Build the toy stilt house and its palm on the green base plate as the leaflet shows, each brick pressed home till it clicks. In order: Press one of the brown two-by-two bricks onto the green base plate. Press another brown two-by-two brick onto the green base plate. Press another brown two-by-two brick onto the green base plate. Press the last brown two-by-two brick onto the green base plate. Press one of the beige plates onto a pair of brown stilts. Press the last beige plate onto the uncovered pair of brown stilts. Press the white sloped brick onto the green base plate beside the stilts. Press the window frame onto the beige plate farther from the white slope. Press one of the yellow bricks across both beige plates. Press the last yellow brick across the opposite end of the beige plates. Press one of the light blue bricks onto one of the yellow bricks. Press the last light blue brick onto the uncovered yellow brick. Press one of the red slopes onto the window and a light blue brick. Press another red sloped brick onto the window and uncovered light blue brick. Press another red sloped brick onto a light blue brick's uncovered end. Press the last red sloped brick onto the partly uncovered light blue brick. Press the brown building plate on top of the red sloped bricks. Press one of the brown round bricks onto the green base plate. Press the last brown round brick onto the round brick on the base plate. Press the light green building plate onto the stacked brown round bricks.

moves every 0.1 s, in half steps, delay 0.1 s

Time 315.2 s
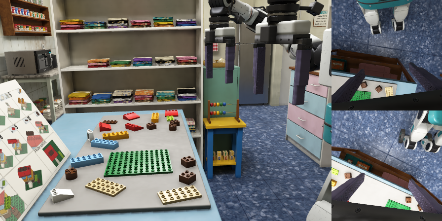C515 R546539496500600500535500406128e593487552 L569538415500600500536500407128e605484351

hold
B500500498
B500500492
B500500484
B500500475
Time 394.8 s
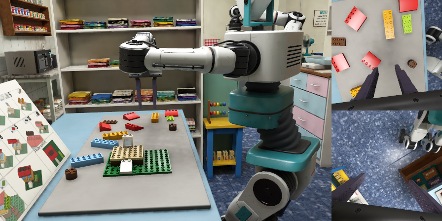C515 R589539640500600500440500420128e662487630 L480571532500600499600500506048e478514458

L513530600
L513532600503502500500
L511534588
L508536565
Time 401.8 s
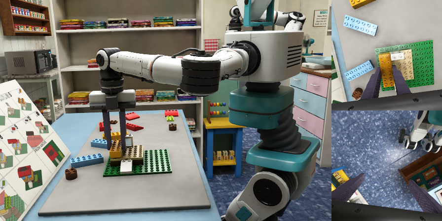C515 R589539640500600500440500420128e662487630 L462582448500600500600500510031e521521402

L500544500
L500530500
L500516500
L500502500e499506501
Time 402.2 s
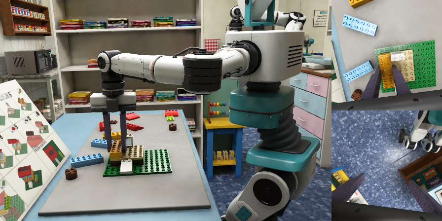C515 R590539640500600500440500420128e662487630 L462584448499600500600501510031e522521402

L500498500e499508501
hold
hold
hold
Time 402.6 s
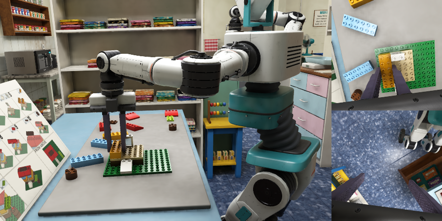C515 R589539640500600500440500420128e662487630 L462584448500600500600500510031e522522402

L500498500500500500540
L500498500500500500540
L500498500500500500540
L500500500500500500540
L500500500500500500540
L500500500500500500540
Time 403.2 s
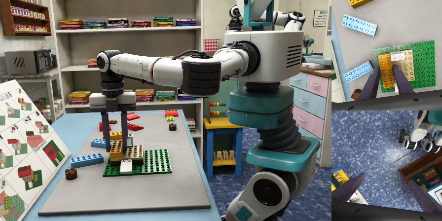C515 R589539640500600500440500420128e662487630 L462583448499600500600501510049e522522402

L500500500499500499540
L500500500499500499540
L500500500500500500540
L500500500500500500540
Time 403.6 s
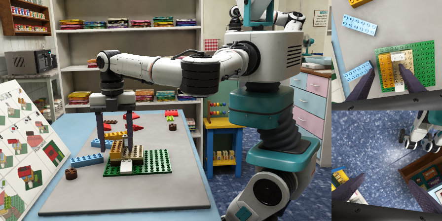C515 R589539640500600500440500420128e662487630 L462583448500600500600500510071e521522402

L500500500500500500525
hold
L500498500
L500478500
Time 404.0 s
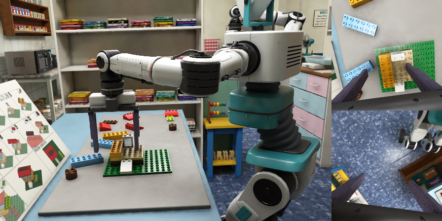C515 R589539640500600500440500420128e662487630 L462583448500600500600500510111e521522402

L499454504
L496438524
L489436548500496500500
L481460575500492500500
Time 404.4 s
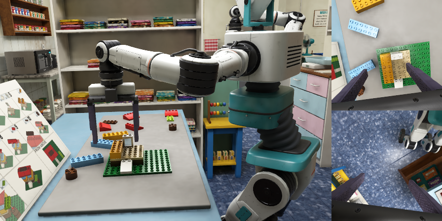C515 R589539640500600500440500420128e662487630 L462575450500600500600500510112e519521403

L479490592500490500500
L479510600500488500500
L479520600500488500500
L477526599500488500500
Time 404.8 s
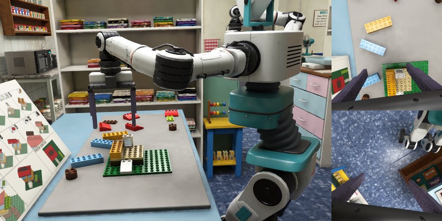C515 R589539640500600500440500420128e662487630 L457570469500600500599500517112e505519413

L477530596501488501500
L477532596501488501500
L480536590501488501500e455496565
L484536569501490501500
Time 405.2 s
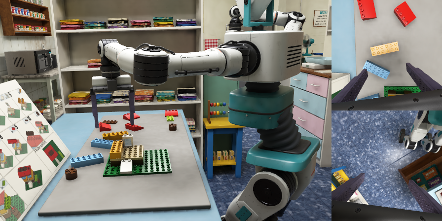C515 R589539640500600500440500420128e662487630 L453577490500600499596500526112e491518427

L489532545501494501500
L494520523
hold
hold
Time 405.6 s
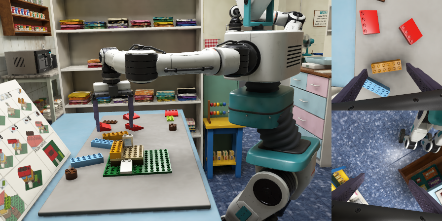C515 R589539640500600500440500420128e662487630 L450583501500600499595500531112e486518436

hold
hold
hold
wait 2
L499518499
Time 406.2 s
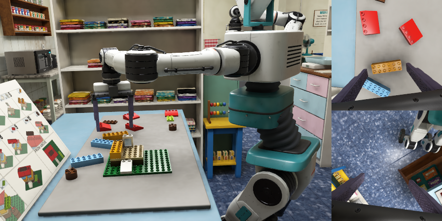C515 R589539640500600500440500420128e662487630 L450583501500600500595500531112e486518435

L499536499
L499538499
L499526499
L500512500
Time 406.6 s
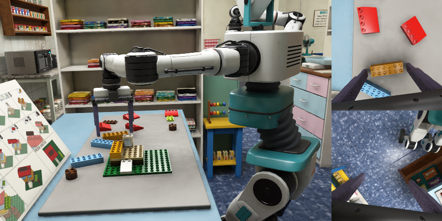C515 R589539640500600500440500420128e662487630 L450589501500600500595500531112e486520435

L500504500
hold
hold
L500500500500498500460
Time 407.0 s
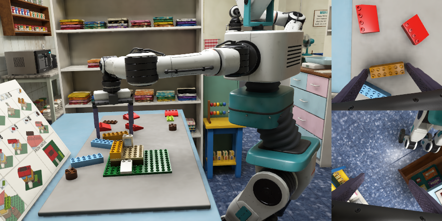C515 R589539640500600500440500420128e662487630 L450591501500600500595500531112e486520435

L500500500500498500460
L500500500500500500460
hold
L500500500500500500460
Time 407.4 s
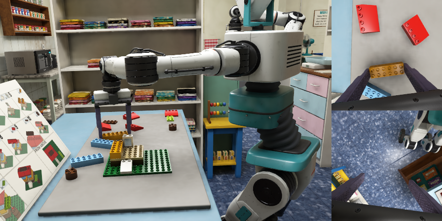C515 R589539640500600500440500420128e662487630 L450590501500600500595500532095e486520435

L500500500500500500490
L501486499500500500490
L501462496500500500490
L510446484500514500500
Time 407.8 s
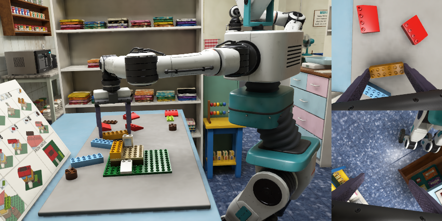C515 R589539640500600500440500420128e662487630 L450589501500600500595500532095e486520435

L521444465500536500500
L528448449500554500500
L531454441499562499500
L534462438499564499500
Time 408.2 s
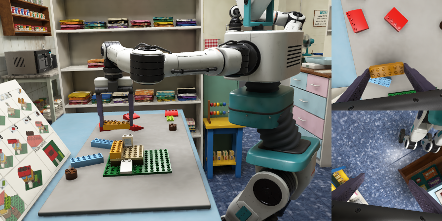C515 R589539640500600500440500420128e662487630 L454576492499600500600501502095e490518428

L537466438499564499500
L535468436499564499500
L535468436499566499500
L537472435499566499500
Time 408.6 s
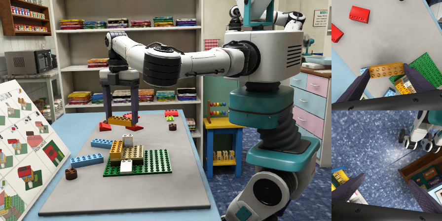C515 R589539640500600500440500420128e662487630 L462569478499600500589501455095e500518417

L538474434499566499500
L537476432499564499500e554514460
Re500504500 L537480432499564499500e554520466
L538492434499566499500
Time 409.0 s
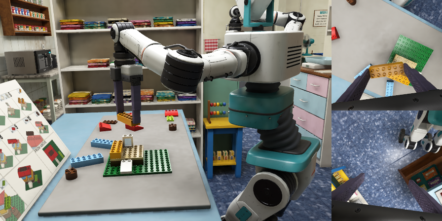C515 R589539640500600500440500420128e662487630 L470563464499600500557501418095e512520407

L538506434499566499500e568506466
L531522443499556499500e569488468
L520540463499538499500e557480477
L510538482499522499500e537478489
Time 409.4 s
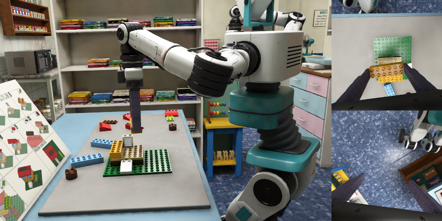C515 R589539640500600500440500420128e662487630 L477565452500600500519500402095e527521400

L503520494e514490494
Le504498499
hold
hold
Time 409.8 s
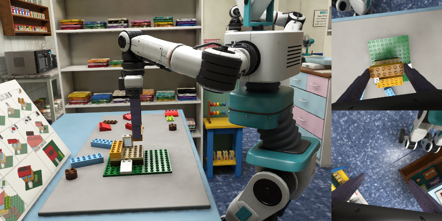C515 R589539640500600500440500420128e662487630 L479570449500600500510500400095e531518399

hold
L501508499
L501520499
L501540499
L500554500
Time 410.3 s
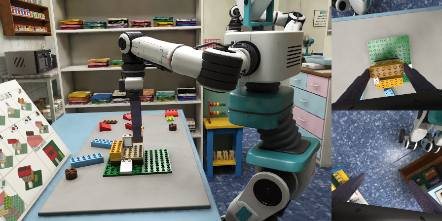C515 R589539640500600500440500420128e662487630 L479572449500600500510500400095e532518398

L499546501
L499528504501500501500
L497512500
L497504494
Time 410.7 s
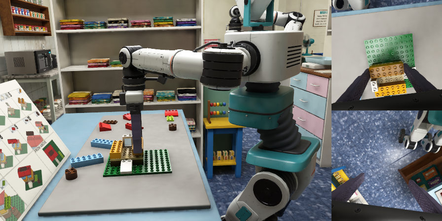C515 R589539640500600500440500420128e662487630 L478581450500600500510500400095e533517398

L499502493
L501502496
L501504499
L501510501
